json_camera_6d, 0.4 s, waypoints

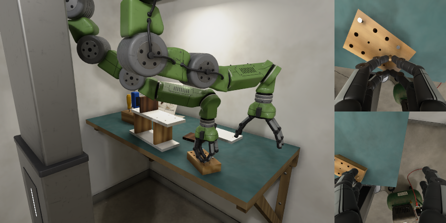R 353 106 830, 0 96 29, 79 18 -59, 126, tips 18 -79 144, 18 79 144, -18 79 143, -18 -79 144. L 162 199 916, 0 96 28, 80 17 -57, 3, tips 18 9 147, 18 -10 147, -18 -6 146, -18 6 146. Base. Camera 503, 0 -96 -28
{"right": {"position": [0.353, 0.106, 0.830], "rotation": [0.615, -0.223, 0.756, 0.789, 0.178, -0.588], "gripper": 0.126, "thumb": [0.018, -0.079, 0.144], "index": [0.018, 0.079, 0.144], "middle": [-0.018, 0.079, 0.143], "ring": [-0.018, -0.079, 0.144]}, "left": {"position": [0.162, 0.199, 0.916], "rotation": [0.594, -0.225, 0.772, 0.804, 0.170, -0.570], "gripper": 0.003, "thumb": [0.018, 0.009, 0.147], "index": [0.018, -0.010, 0.147], "middle": [-0.018, -0.006, 0.146], "ring": [-0.018, 0.006, 0.146]}, "base": [0.000, 0.000, 0.000]}

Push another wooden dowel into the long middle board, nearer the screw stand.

{"right": {"position": [0.353, 0.106, 0.830], "rotation": [0.615, -0.223, 0.756, 0.789, 0.179, -0.588], "gripper": 0.126, "thumb": [0.018, -0.079, 0.143], "index": [0.018, 0.079, 0.144], "middle": [-0.018, 0.079, 0.143], "ring": [-0.018, -0.079, 0.144]}, "left": {"position": [0.159, 0.154, 0.912], "rotation": [0.573, -0.230, 0.787, 0.819, 0.163, -0.549], "gripper": 0.000, "thumb": [0.018, 0.001, 0.144], "index": [0.018, 0.001, 0.142], "middle": [-0.018, 0.002, 0.142], "ring": [-0.018, -0.002, 0.142]}, "base": [0.000, 0.000, 0.000]}
